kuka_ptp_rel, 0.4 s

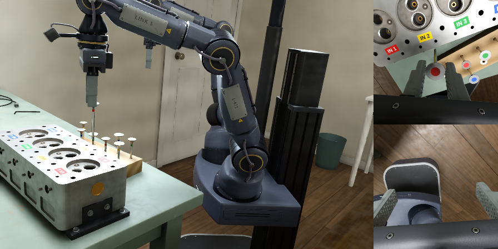R joints -14 5 6 75 -20 106 15, 381 -231 254, 0 0 -100, 0 -100 0, 110. L joints -4 26 -7 46 -18 106 8, 506 334 226, 0 0 -100, 27 -96 0, 27. Torso joints 302. Base. Camera 372 1124 419, -12 -95 -29, -99 9 10

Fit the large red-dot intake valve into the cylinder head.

L: PTP_REL {A1 6.51, A2 1.10, A3 -3.66, A4 -5.65, A5 2.30, A6 1.63, A7 6.15}
L: GRIP(0.1)
